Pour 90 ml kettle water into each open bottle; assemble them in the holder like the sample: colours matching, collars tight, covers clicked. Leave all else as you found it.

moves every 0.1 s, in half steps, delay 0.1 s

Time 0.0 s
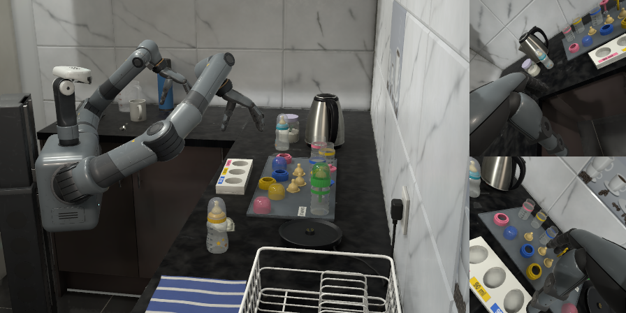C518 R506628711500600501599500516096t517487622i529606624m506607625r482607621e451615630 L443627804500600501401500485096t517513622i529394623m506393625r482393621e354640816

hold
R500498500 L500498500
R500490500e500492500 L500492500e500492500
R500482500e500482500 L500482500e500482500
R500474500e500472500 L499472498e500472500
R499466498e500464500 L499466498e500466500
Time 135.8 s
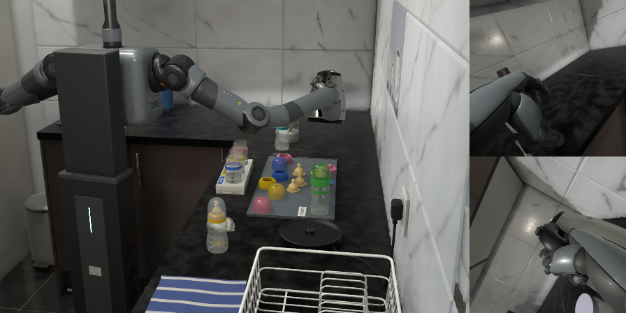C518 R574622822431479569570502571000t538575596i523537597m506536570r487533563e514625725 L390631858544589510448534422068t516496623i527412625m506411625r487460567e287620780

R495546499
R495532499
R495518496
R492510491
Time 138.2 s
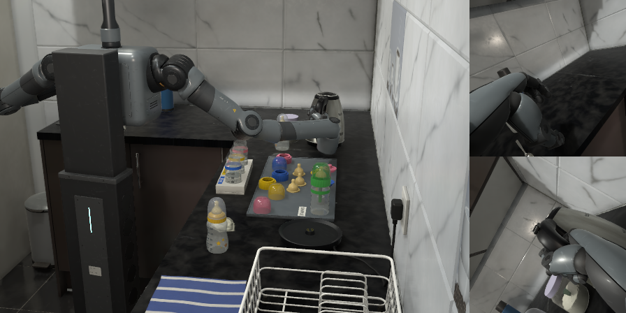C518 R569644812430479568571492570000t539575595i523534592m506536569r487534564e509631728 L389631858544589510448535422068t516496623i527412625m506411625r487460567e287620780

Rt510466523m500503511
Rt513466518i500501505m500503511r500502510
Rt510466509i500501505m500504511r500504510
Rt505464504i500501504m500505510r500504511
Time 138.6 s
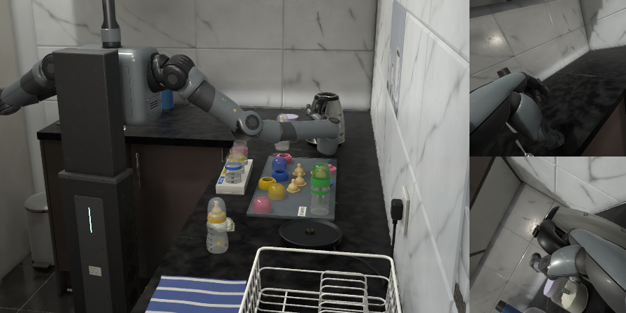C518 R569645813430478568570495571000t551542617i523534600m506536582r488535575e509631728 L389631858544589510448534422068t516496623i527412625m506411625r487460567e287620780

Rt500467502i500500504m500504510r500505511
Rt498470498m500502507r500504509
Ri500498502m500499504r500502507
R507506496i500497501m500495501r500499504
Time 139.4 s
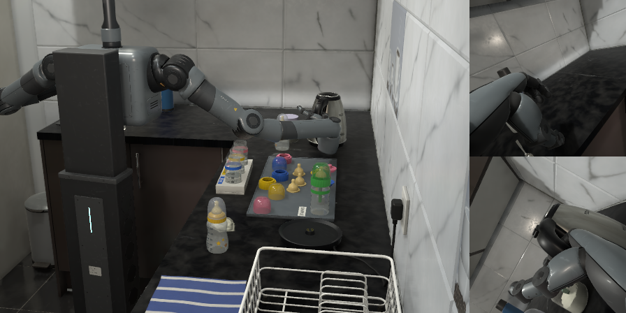C518 R570645813430479568570496571021t551495618i523535609m506531591r488532588e510630728 L390631858544589510448534422068t516496623i527412625m506411625r487460567e287620780

R501504497492502498500i501510507r500501506 L499500498
R501504497485500498500i501507505r500502506
R502504496479500496500i500502501r500501506
R502506496475500501500i500494496
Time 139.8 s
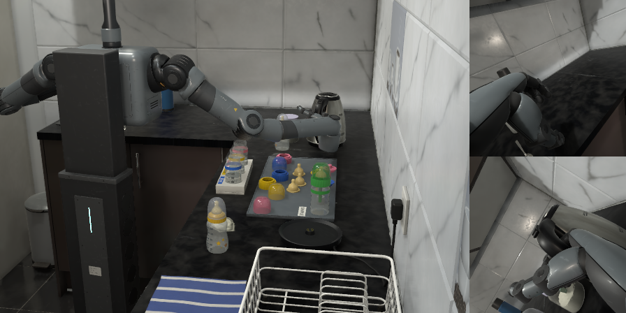C518 R570645812429485569570500572028t551495618i524546616m506534596r488533596e510630724 L390631858544589510448534422068t516496623i527412625m506411625r487460567e287620780

R503504498477500500500i499488491r500499500e508488467
Ri499487490
Ri499488490r500500498
Ri500494495
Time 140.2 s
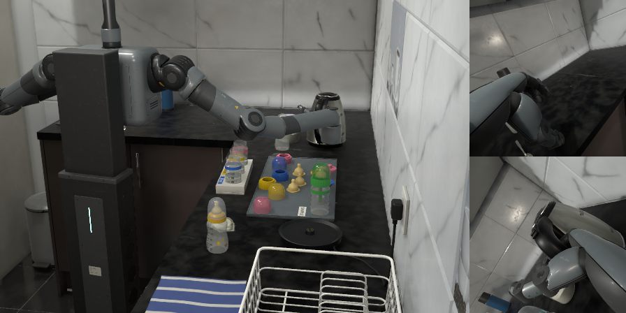C518 R571646812429494570570509571022t551496619i523534607m506534596r488533597e511629721 L390631858544589510448534422068t516496623i527412625m506411625r487460567e287620780

R500500500497500499500i500502502
R503502501492500498500i501512510
R503502501486500497500i501513511m500501501
R503500501484500496500i501511508
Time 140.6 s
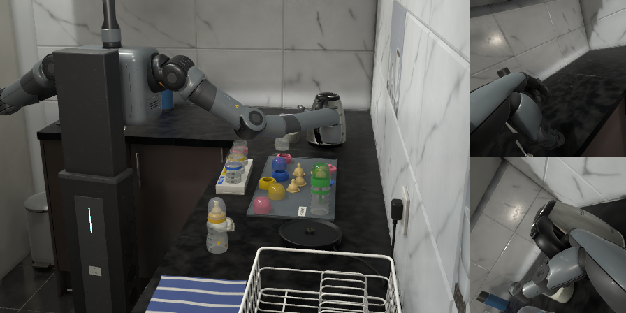C518 R571646813429499570569512571025t551496619i523540613m506534596r488533596e512627720 L389631858544589510448534422068t516496623i527412625m506411625r487460567e287620780

R503500501486500497500i500501500m500502502
Ri500497497
Ri500495497
Ri500497498
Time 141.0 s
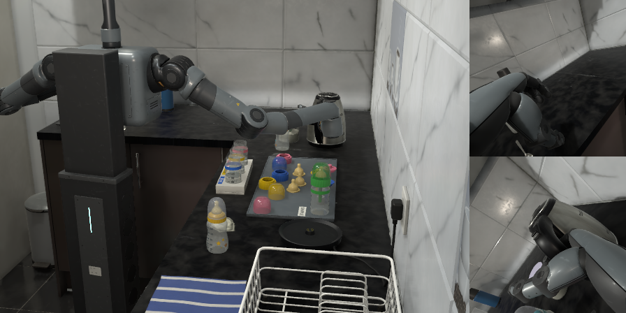C518 R572647813429505570570515570026t551496619i523541613m506535597r488533596e513626718 L389631858544589510448534422068t516496623i527412625m506411625r487460567e287620780

Rm500499500
Rm500499499
Rm500498498
R501502502t500502501m500500499
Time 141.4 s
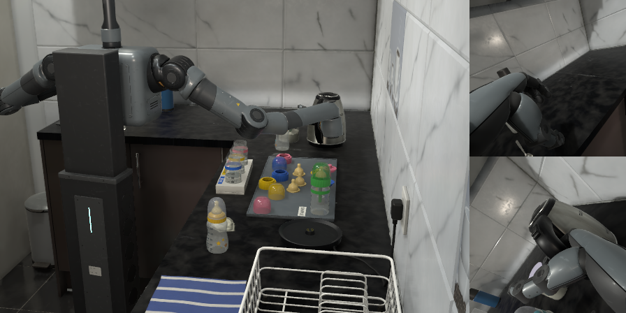C518 R572647813429505570570515570025t551495618i523539611m506534597r488533596e513626718 L390631858544589510448534422068t516496623i527412625m506411625r487460567e287620780

R502504503
Rm500502500r500501501
Rm500503501
Rm500505502
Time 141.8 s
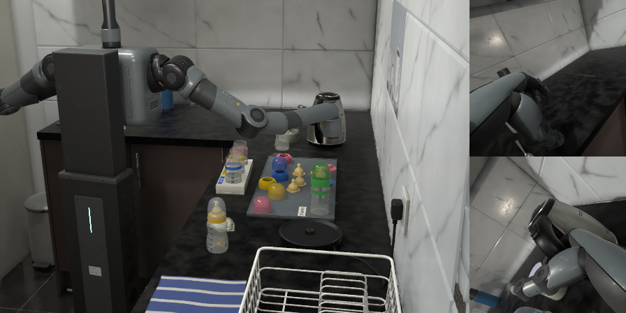C518 R572647813429505570570515570023t552497619i523539611m506534595r488534597e513626719 L389631858544589510448534422068t516496623i527412625m506411625r487460567e287620780

Rt499496501i500504505m500505508r500505507
Rt481485500i501509506m500510511r499511510
Rt482481497i501510506m500510511r499511510
Rt486483496i501509506m500511511r499510509
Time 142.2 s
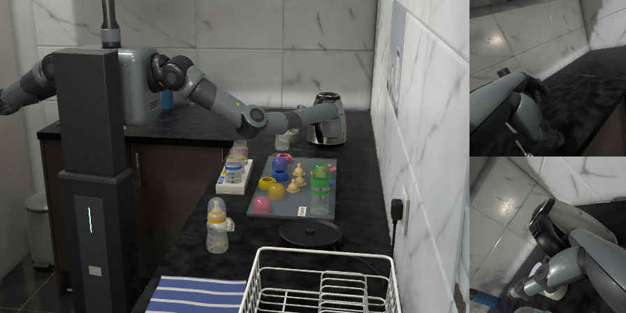C518 R572647813429505570570515570038t541487621i524545617m506539602r488542605e513626719 L389631858544589510448534422068t516496623i527412625m506411625r487460567e287620780

Ri501508505m500511510r499509507
Rt499495498i501506504m500509508r499510507
Ri500505503m500506507r499510506
Rm500502505r499507505
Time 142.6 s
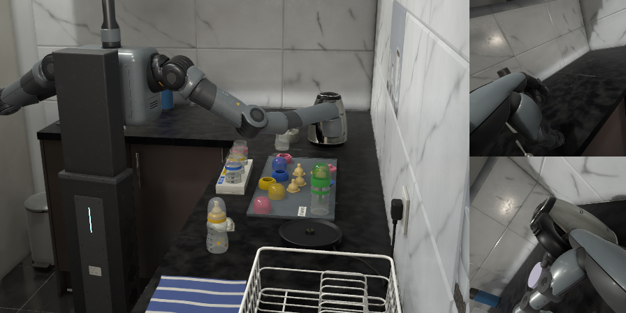C518 R571647813428505569569515571058t533477617i524557623m506546612r487554615e513626719 L389631858544589510448534422068t516496623i527412625m506411625r487460567e287620780

R503502498i500500501m500498502r500504504 L503500501
Ri500497501m500494501r500500503
Ri500495500m500497502r500498502
Ri500495499m500500501r500498502
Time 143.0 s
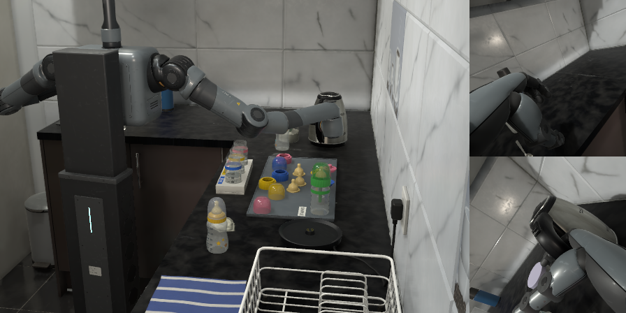C518 R572647813428505569569515571059t533475617i524558626m506543616r486558620e513626719 L390631858544589510448534422068t516496623i527412625m506411625r487460567e287620780

R500498496i500496498r500500501
Ri500500499r500501500
Ri500504500m500501500
Ri501506500
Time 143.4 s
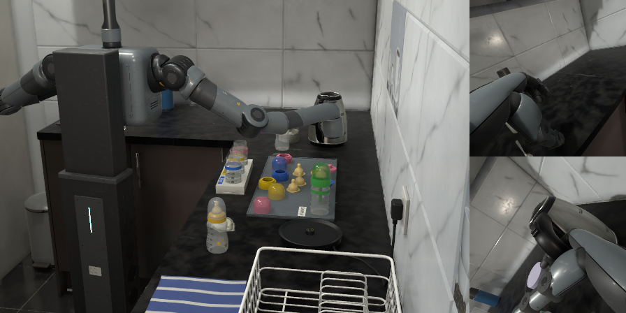C518 R572647813428505569569515571059t533475616i524556624m506544617r487557621e513626719 L390631858544589510448534422068t516496623i527412625m506411625r487460567e287620780

R505500497i501506500
R511500498498502501500
R513498499497500502500i500499501
R515498498i500497500m500501500
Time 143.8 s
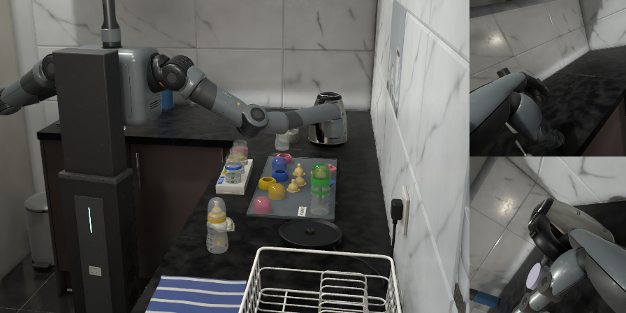C518 R574647812429505570570516570063t533474616i525562624m506545617r486558621e514625720 L390631858544589510448534422068t516496623i527412625m506411625r487460567e287620780

R517500497497500499500i500496500m500502501
R515500498496500500500m500504502 L500500500
R511500498m500506503
Rm500507503
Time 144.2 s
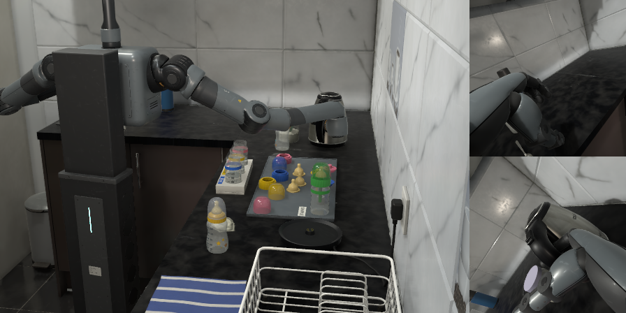C518 R576647811428506570569518570061t533474616i524558625m506545617r486558621e516622723 L390631858544589510448534422068t516496623i527412625m506411625r487460567e287620780

Rm500507502
Rm500505501
Rm500501500
Rm500497499
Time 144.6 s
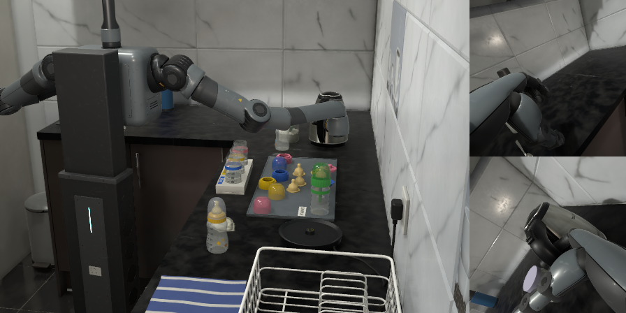C518 R577647811428506570569518570063t533474616i524558625m506550618r486558621e516622723 L390631858544589510448534422068t516496623i527412625m506411625r487460567e287620780

Rm500493497
R500500500m500491497
R501500490502504499500m500498499
R504500479502508496500m500502501
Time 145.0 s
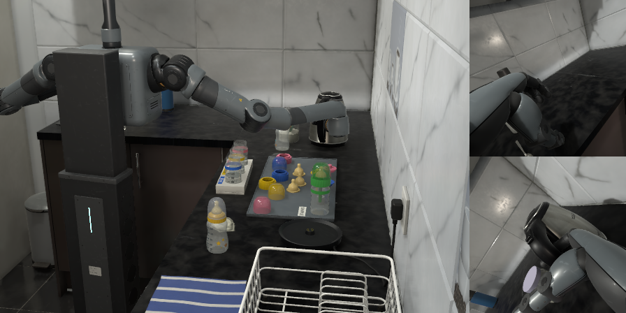C518 R577647812428506570569518570060t533474616i524558625m506542616r486558621e515623722 L390631858544589510448534422068t516496623i527412625m506411625r487460567e287620780

R510500470501510495500m500504502
R517500466499512494500m500504502
R524500467499512494500i500498500r500501500
R531500470499512494500i500496500 L501500497
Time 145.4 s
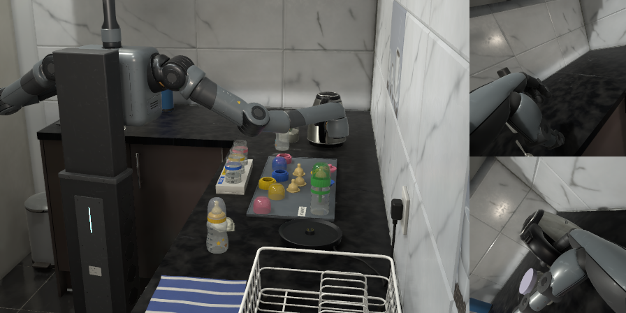C518 R580647806434509575575515564063t533474616i525559625m506547618r486558621e514624716 L390631858544589510448534421068t516496623i527412625m506411625r487460567e287620780

R536500474499512494500i500495499m500499500
R536500478499510494500i499493498m500499499r500499499
R539500483499510494500i500494497m500498498
R538500486499512494500i500496498m500497497
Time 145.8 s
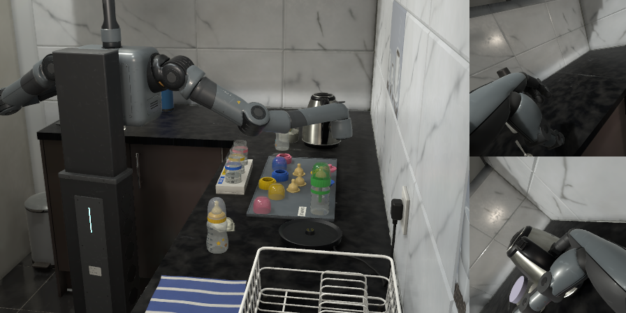C518 R587648802440512579580513559061t533474616i524555624m506548619r486558621e515622717 L390631858544589510448534422068t516496623i527412625m506411625r487460567e287621780

R535500488499512494500i500501499m500496496r500500501
R529502490500508496500i500505501m500495496 L499498498
R517502494501504497500i500505502m500495496
R506500499 L500500500
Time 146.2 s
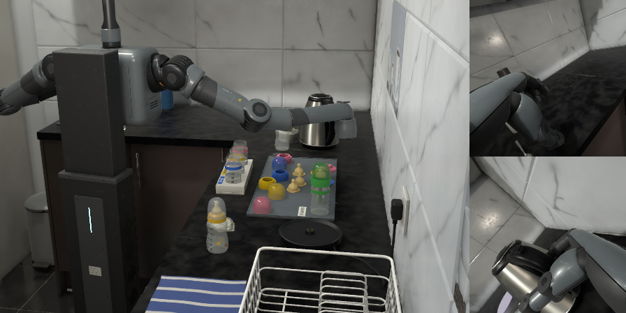C518 R593648800446514583584510553061t533474616i524556623m506546616r486558621e517620720 L390631858544589510448534422068t516496623i527412625m506411625r487460567e287620780

Rm500498499
Rm500500501
Rt496500500i501508500m500508506r499509500
Rt485501501m500513506
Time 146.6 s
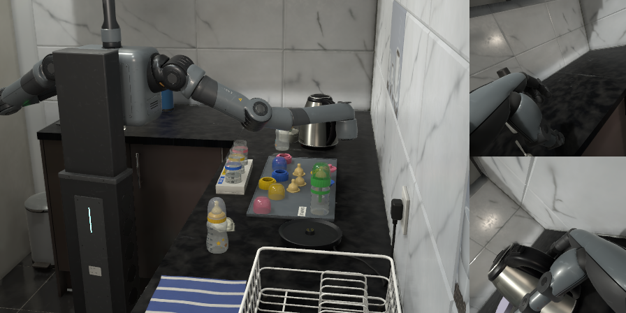C518 R594648800446514583584509553061t533474616i524558625m506546617r486558621e517620720 L390631858544589510448534422068t516496623i527412625m506411625r487460567e287620780

Ri502518503m500513505r499515503
Ri502518502m500515506r498517503
Ri502518501m500515505r498518502
Ri502518499m500515503r499515500
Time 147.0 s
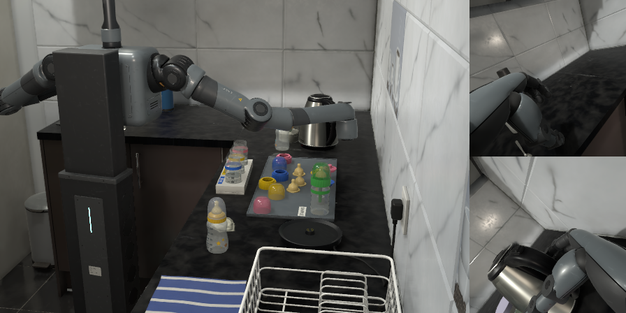C518 R594648800447514583584509553078t519477618i526579627m506564625r485578624e517620720 L390631858544589510448534422068t516496623i527412625m506411625r487460567e287620780

Rt499498499i502518498m500513501r499514498
Ri501513498m500513500r499512497
Rm500513500r499511497
Rm500513499
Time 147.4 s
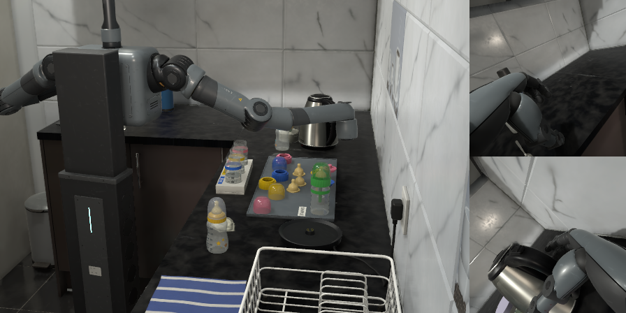C518 R594648800446514583584509553096t518477618i528599625m506581627r483596622e517620720 L390631858544589510448534422068t516496623i527412625m506411625r487460567e287620780

Rm500513498
Rm500513498
hold
R502498499
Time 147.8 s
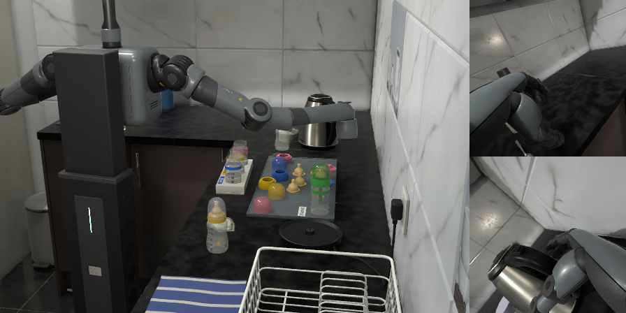C518 R594648800446514583584509553096t518476617i528600625m506598625r483600621e517620720 L390631858544589510448534422068t516496623i527412625m506411625r487460567e287620780

R508490490
R513476478
R513454464500504500500e502486457
R509434453500508500500
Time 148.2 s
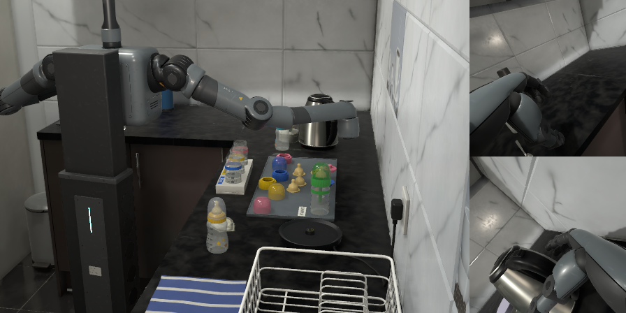C518 R596644797447514583585510552096t518476617i528600625m506600625r483600621e517618716 L390631858544589510448534422068t516496623i527412625m506411625r487460567e287620780

R489422455500512500500
R469418468500514500500
R457416475501516502500
R454416479503518501500 L498500501
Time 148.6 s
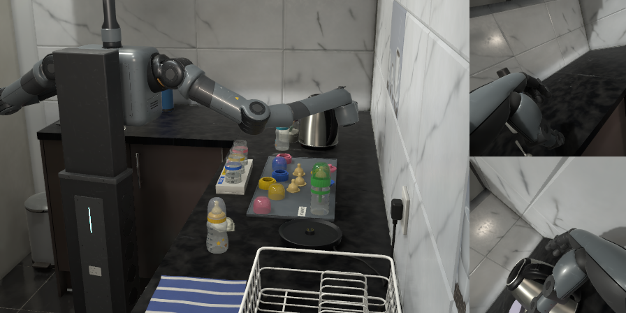C518 R594628789455515588590510544096t518476617i528600625m506600625r483601621e512616694 L390631858544589510448534422068t516496623i527412625m506411625r487460567e287620780

R454416479502518499500e468448405
R458418476500516500500
R465432481501514502500
R473450486501510502500
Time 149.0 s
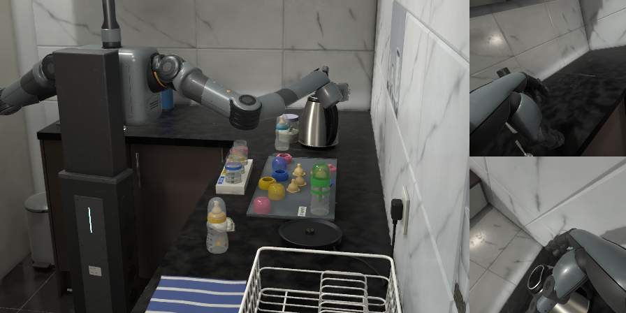C518 R585608783470515594595509529096t518475617i528600625m506600625r483601621e506603676 L389631858544589510448534422068t516496623i527412625m506411625r487460567e287620780

R484474493
hold
R503500501
hold
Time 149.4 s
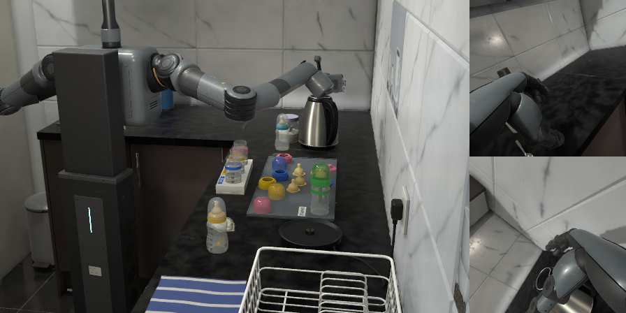C518 R583604783471515595596509527096t518475617i528600625m506600625r483601621e504600673 L390631858544589510448534422068t516496623i527412625m506411625r487460567e287620780

hold
hold
R499500498
R499500498
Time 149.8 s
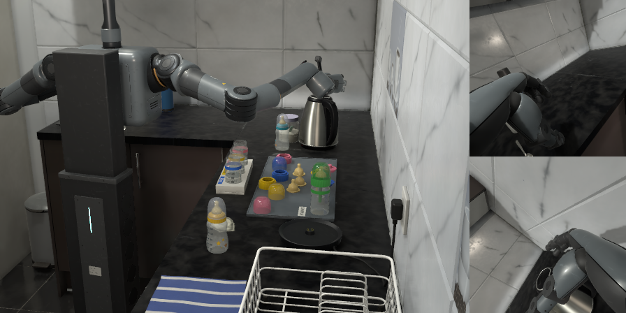C518 R583604783471515595596509528096t518475617i528600625m506600625r483601621e504600673 L389631858544589510448534422068t516496623i527412625m506411625r487460567e287620780

R501500497500502500500
hold
R498500501
hold
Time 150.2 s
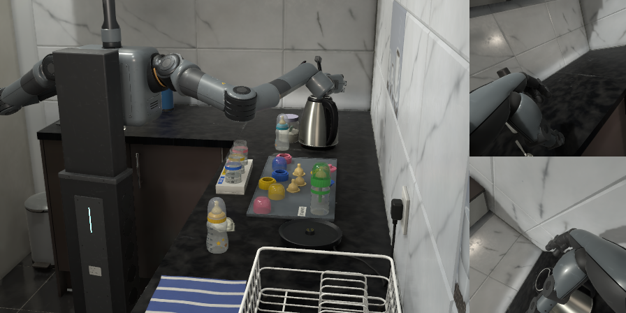C518 R583604782472515595596509527096t518475617i528600625m506600625r483601621e504599673 L390631858544589510448534422068t516496623i527412625m506411625r487460567e287620780

B500500497
B500500489
B500500476
R501500497 B500500462
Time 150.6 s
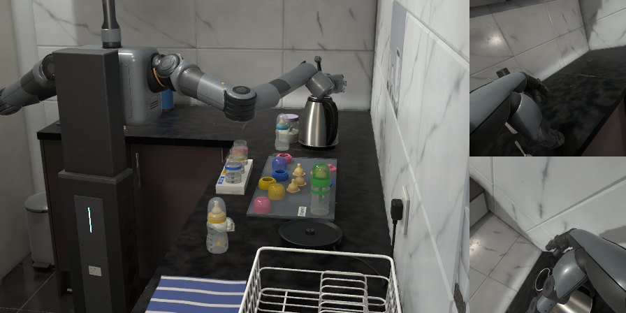C518 R584604779474515595596509525096t518475617i528600625m506600625r483601621e502599669 L392631858544589509447534422068t516496623i527412625m506411625r487460567e289620783

R501500495 L503498498 B500500450
B500500441
R501500497 B500500434
R501500497 B500500428
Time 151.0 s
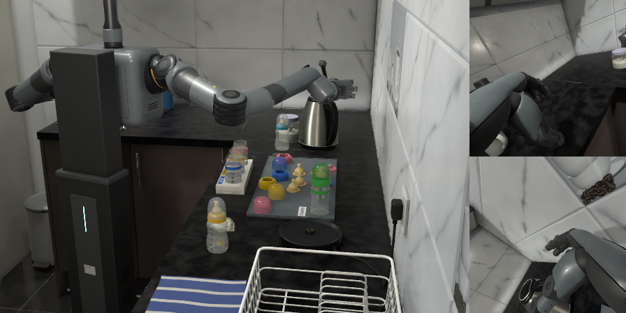C518 R590604749489515598599509510096t518475617i528600625m506600625r483601621e491600652 L413631857545589502436534432068t516496623i527412625m506411625r487460567e300620801

L500500500 B500500424
B500500423
B500500425
B500500428
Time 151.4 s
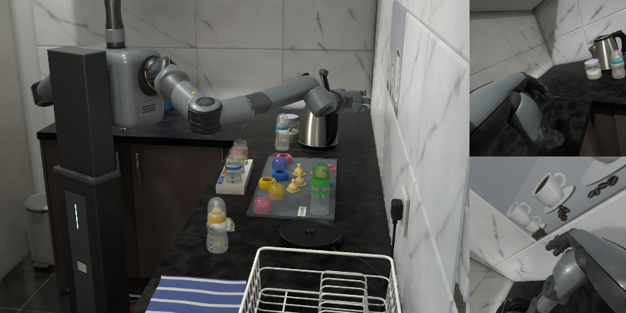C518 R590604699514515598598509485096t518475617i528600625m506600625r483601621e473600632 L446631848544589491421534450068t516496623i527412625m506411625r487460567e320620820

B500500433
B500500441
B500500451
R499498503 B500500463
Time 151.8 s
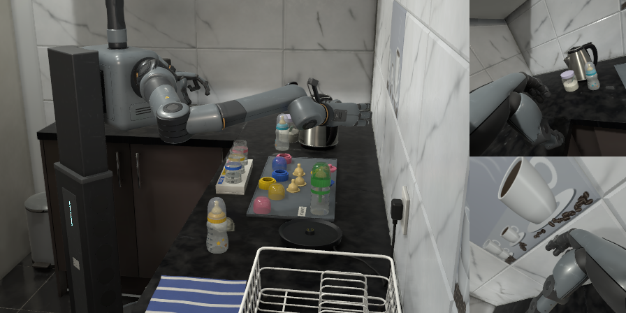C518 R583604666530515594595509469096t518475617i528600625m506600625r483601621e454600619 L465631838542589484413534464068t516496623i527412625m506411625r487460567e339620832

R500498504 B500500475
L497500502 B500500488
R501500506 B497500492
R500500504 B490500483
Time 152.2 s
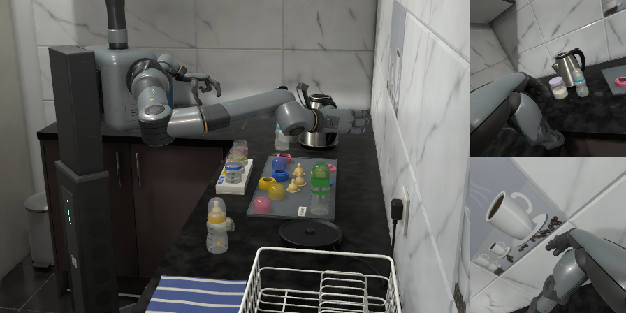C518 R579604654536515592592510462096t518475617i528600625m506600625r483601621e449600616 L472631833541589481411534470068t516496623i527412625m506411625r487460567e344620834

R496498498 B482501465
L497496495 B474501447
R492498486 B469502437
B465502432
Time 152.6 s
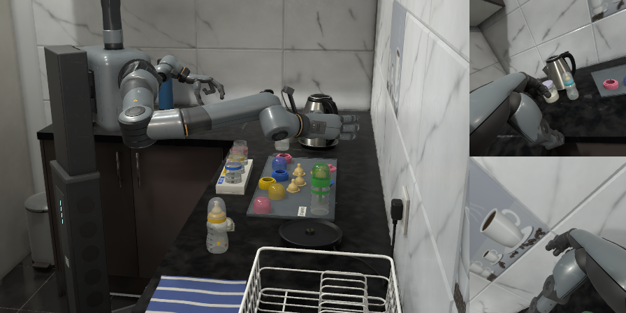C518 R563604630546515588587510452096t518475617i528600625m506600625r483601621e425600604 L477631819538589476408534480068t516496623i527412625m506411625r487460567e350620835

B465502432
R498498504 B468502438
B472502446
B478501459
